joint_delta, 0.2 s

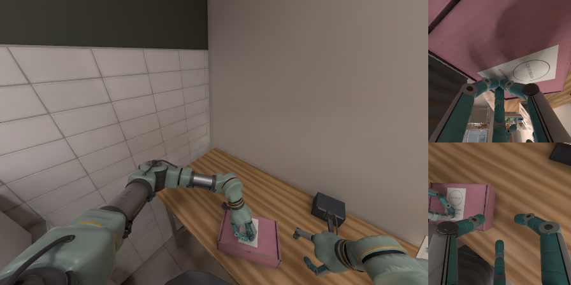R joints 62 55 -81 134 73 -85 -145, 437 -171 971, 40 26 -88, -26 -89 -38, 60, tips 0 -38 146, 33 19 147, -33 19 147. L joints 70 28 -94 96 -107 69 50, 433 16 894, -19 -43 -88, 97 7 -24, 3, tips 0 9 146, 9 -5 146, -8 -5 147. Torso joints 465. Base. Camera 109 33 1523, 79 32 -52, 38 -93 0

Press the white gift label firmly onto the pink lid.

R500500500501500500500501t500500500i500500500m500500500 L508499502515497506516501t500502501i500500500m500500500 B500500500
